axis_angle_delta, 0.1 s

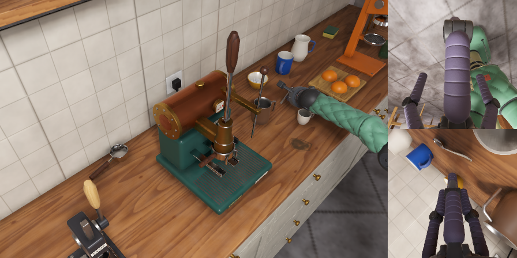R 287 -970 102, 1 -82 -57, -1 57 -82, 27. L 570 -15 55, 0 0 -100, 0 -100 0, 102. Camera 690 138 995, 1 -71 -71, -100 -2 0

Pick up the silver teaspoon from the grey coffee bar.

right position: 0.3 -3.9 -3.0; rotation: -0.93 0.01 0.37 1.3
left position: 0.0 -0.1 0.0
